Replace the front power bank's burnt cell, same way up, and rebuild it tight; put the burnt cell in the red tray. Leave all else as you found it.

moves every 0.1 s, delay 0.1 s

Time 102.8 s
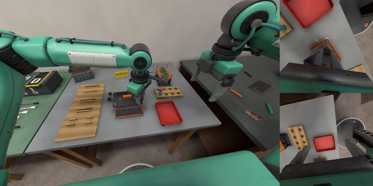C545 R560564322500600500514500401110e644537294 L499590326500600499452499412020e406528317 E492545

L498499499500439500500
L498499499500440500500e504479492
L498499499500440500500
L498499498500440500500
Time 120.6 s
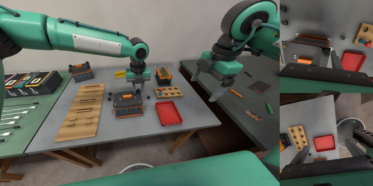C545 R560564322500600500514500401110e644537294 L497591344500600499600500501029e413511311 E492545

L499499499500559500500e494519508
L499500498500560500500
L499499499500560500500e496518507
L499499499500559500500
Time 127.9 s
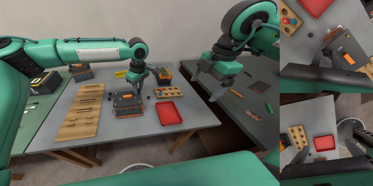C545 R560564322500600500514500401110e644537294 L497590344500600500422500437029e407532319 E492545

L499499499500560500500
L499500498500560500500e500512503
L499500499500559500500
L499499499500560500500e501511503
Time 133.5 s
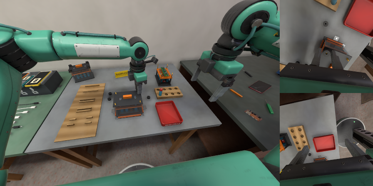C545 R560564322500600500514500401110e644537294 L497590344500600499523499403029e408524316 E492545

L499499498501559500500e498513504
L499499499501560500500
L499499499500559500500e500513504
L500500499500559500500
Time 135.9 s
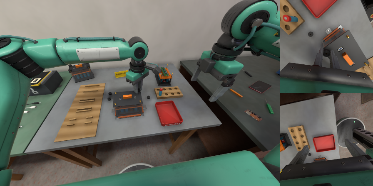C545 R560564322500600500514500401110e644537294 L497590344500600499443499418019e407532319 E492545

L499499499500440500500
L500499499500441500500e504485496
L500499499500440500500
L500499499500441500500e505485495
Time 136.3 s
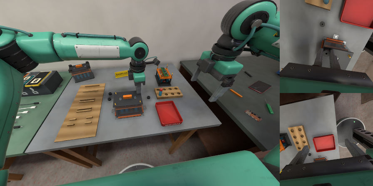C545 R560564322500600500514500401110e644537294 L497590344500600499528499404019e408526317 E492545

L500499499500440500500
L500499498500441500500e506483494
L499499499500440500500
L499499499500440500500e507482493
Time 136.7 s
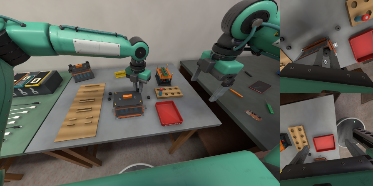C545 R560564322500600500514500401110e644537294 L497590344500600499592500462019e410518314 E492545

L499499499500440500500
L500499498500441500500e510481492
L500499498500440500500
L500499498500441500500e512480491
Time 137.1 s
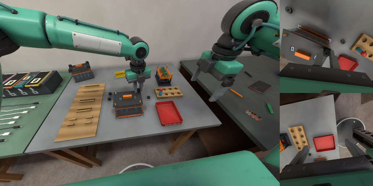C545 R560564322500600500514500401110e644537294 L497590344500600499587500549019e413510311 E492545

L499499498500441500500
L499499498500444500500e514481490
L499499499500465500500
L499499499500487500500
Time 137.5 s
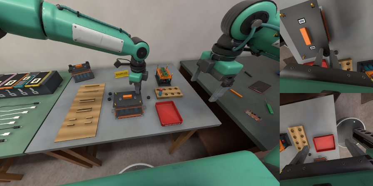C545 R560564322500600500514500401110e644537294 L497590344500600499523501597019e418501306 E492545

hold
hold
L499500499500501500510
hold
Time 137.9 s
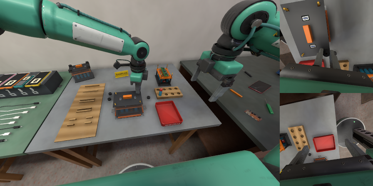C545 R560564322500600500514500401110e644537294 L497590344500600499518501598019e419500305 E492545

L499499499500500500500
hold
L499499498500504500500
L499500498500525500500
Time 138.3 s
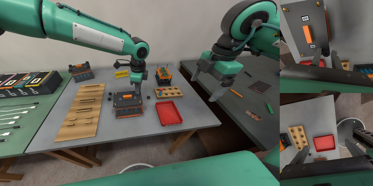C545 R560564322500600500514500401110e644537294 L496590344500600499519501598029e419500305 E492545

L499500499500547500500e490518510
L499499500500557500500
L499498499500560500500e489522512
L499499499500560500500
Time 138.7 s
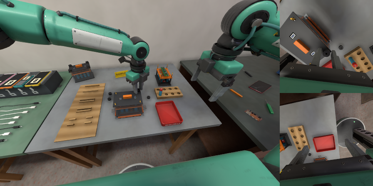C545 R560564322500600500514500401110e644537294 L497590344500600499577501564029e415506309 E492545

L499500499500560500500e491521510
L499500499500560500500
L500499498500560500500e494520508
L499499499500559500500
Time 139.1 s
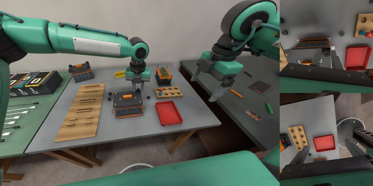C545 R560564322500600500514500401110e644537294 L497590344500600499598500478029e411515313 E492545

L499499499500559500500e496518507
L499500499500559500500
L499500499500559500500e497516506
L499499499500560500500
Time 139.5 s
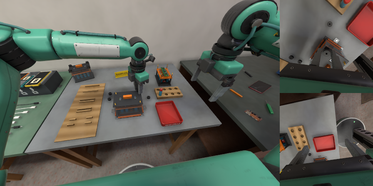C545 R560564322500600500514500401110e644537294 L497590344500600499554499416029e408523316 E492545

L500499499500560500500e498515505
L499500499500559500500
L499499499501560500500e499514504
L499499499501559500500
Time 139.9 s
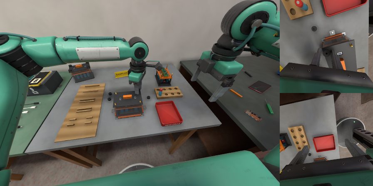C545 R560564322500600500514500401110e644537294 L497590344500600499457499410029e407530318 E492545

L499499498500559500500e500513504
L499499499500559500500
L499499499500560500500e500512503
L499500499500560500500
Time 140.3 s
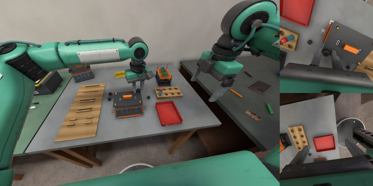C545 R560564322500600500514500401110e644537294 L497590344500600499403500477029e407536320 E492545

L499499499500560500500e501511503
L500499499500560500500
L499499499501555500471e501509502
L499500498500535500500
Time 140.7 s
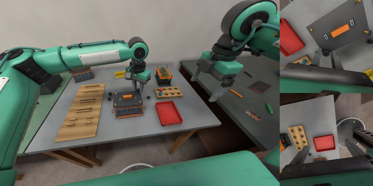C545 R560564322500600500514500401110e644537294 L497590344500600499421500561029e407540321 E492545

L499499498500512500500
hold
L499499498500496500500
L499499498500475500500
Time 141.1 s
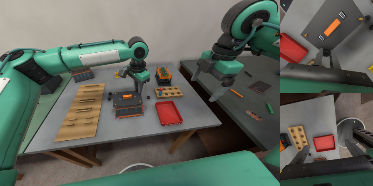C545 R560564322500600500514500401110e644537293 L497590344500600499435500576021e407541321 E492545

L499499498500452500500e501493499
L499499498500442500500
L499499499500440500500e501489498
L499499499500440500500
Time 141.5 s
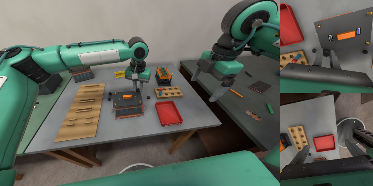C545 R560564322500600500514500401110e644537294 L497590344500600499401500517021e407539320 E492545

L499499499500439500500e501488497
L499499499500440500500
L499499499501441500500e501488497
L499499499501441500500
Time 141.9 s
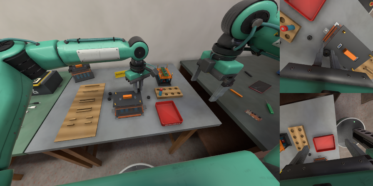C545 R560564322500600500514500401110e644537294 L497590344500600499426499433021e407534319 E492545

L500499499500440500500e502486496
L500499499500440500500
L500499499501440500500e503485496
L500499499501440500500
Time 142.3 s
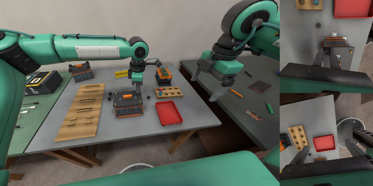C545 R560564322500600500514500401110e644537294 L497590344500600499506499400021e408528318 E492545

L500499499500440500500e504485495
L500499499500440500500
L500499499501441500500e505483494
L500499499501440500500
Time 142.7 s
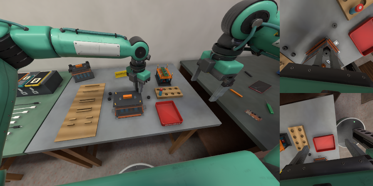C545 R561564322500600500514500401110e644537294 L497590344500600499582500442021e409521315 E492545

L499499499500440500500e507481493
L499499499500440500500
L499498499500441500500e509481492
L499498499500440500500
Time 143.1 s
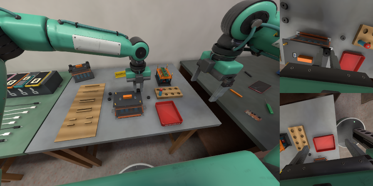C545 R560564322500600500514500401110e644537294 L497590344500600499596500528021e412513312 E492545

L499497499501440500500e511479490
L499497498501441500500
L499497498500444500500e513480489
L499499499500465500500
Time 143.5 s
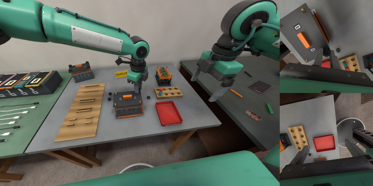C545 R560564322500600500514500401110e644537294 L497589344500600500538501592021e416504308 E492545

L499499499500488500500
L499499499
hold
L499498499500502500500
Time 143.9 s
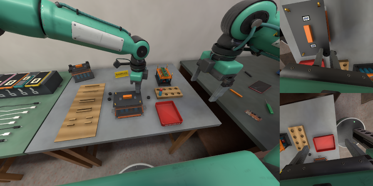C545 R560564322500600500514500401110e644537294 L497589344500600499518501598021e418500306 E492545

L499492499500509500500
L499486499500517500500
L500481501500528500500
L502480504500537500500e495509505
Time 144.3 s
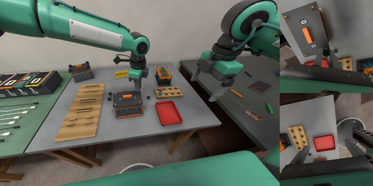C545 R560564322500600500514500401110e644537294 L496585345499600499536501593021e417501306 E492545

L507491513500544500500e503517512
L512506522500548500500e510527520
L516515528500552500500e515534524
L516518530500552500500e518536523
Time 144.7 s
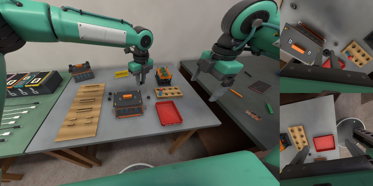C545 R560564322500600500514500401110e644537294 L501583352499600499587501550021e418508311 E492545

L515520529500554500500e518536520
L513521526501553499500e518533517
L510526519501554499500e513532514
L507531512501554500500e509533512
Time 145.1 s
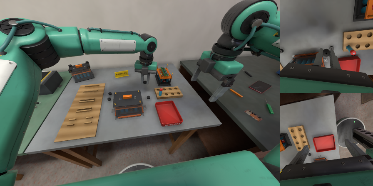C545 R560564322500600500514500401110e644537294 L507593364500600499596500472021e425523319 E492545

L503535505501553500500e504531510
L500538501500552500500e501530508
L499534499500546500500e499527506
L499527499500537500500e501522505
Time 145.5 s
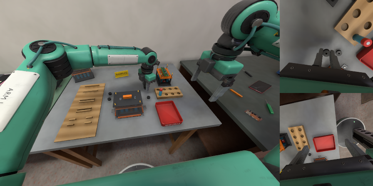C545 R560564322500600500514500401110e644536294 L508609367500600499548499412021e427536324 E492545

L499517499501526500500
L499511498501517500500
L499505498500508500500
hold
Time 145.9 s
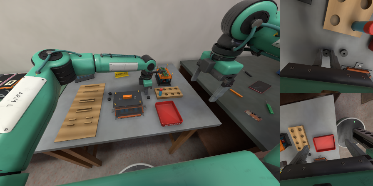C545 R560564322500600500514500401110e644537294 L508616367500600500515500401021e427543325 E492545

hold
L499501499500499500513
hold
hold
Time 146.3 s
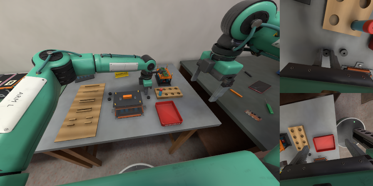C545 R560564322500600500514500401110e644537294 L508616367500600500514500401031e427543325 E492545

hold
L500497499
L500488499
L499476498
L499461498e500481496
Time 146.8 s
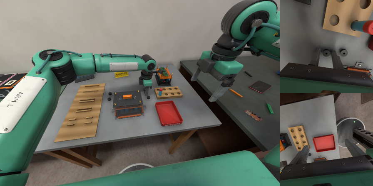C545 R560564322500600500514500401110e644537294 L509616366500600499515500401034e427542325 E492545

L498450498e500475494
L497445495e498474493
L492450489500501500500e492476492
L482462478e478479490
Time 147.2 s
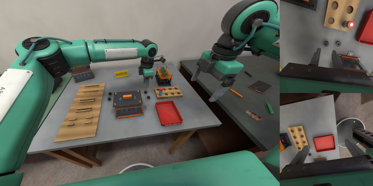C545 R560564322500600500514500401110e644537294 L508595366500600500515500401034e425532323 E492545

L473475466500500500496e466483488
L468488459e460488487
L466496455e458493486
L466499455e459494484
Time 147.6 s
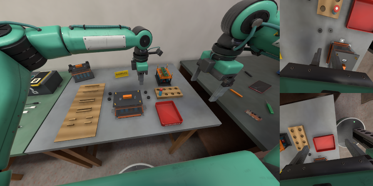C545 R560564322500600500514500401110e644537294 L498583353500600500514500401030e412524317 E492545

L468500457e462495483
L474500466
L482500476499501500500
L491500487
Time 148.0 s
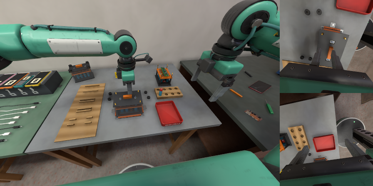C545 R561564322500600500514500401110e644537294 L485583336500600501514501401030e396521310 E492545

hold
hold
hold
L499507499
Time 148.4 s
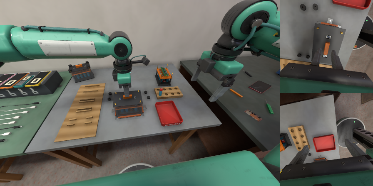C545 R561564322500600500514500401110e644537294 L483583333500600500514500401030e393521309 E492545

L499515499
L500518499
L500515499
L500509498
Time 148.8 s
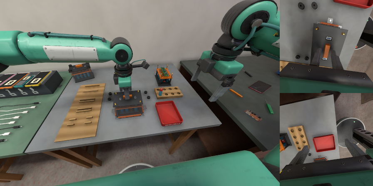C545 R561564322500600500514500401110e644537294 L483588333500600499514499401030e393524310 E492545

hold
hold
L499499499500500500470
hold
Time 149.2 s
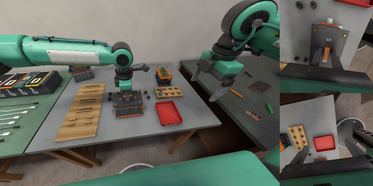C545 R561564322500600500514500401110e644537294 L483591333500600499514499401030e394525311 E492545

hold
hold
hold
hold
L499490499
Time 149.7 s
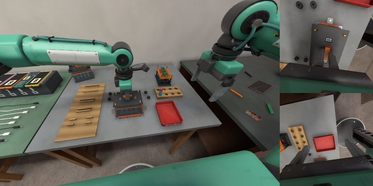C545 R561564322500600500514500401110e644537294 L483591333500600499514499401013e394525311 E492545

L499481499e500490496
L498474501e501487495
L497473505e500489495
L494482518
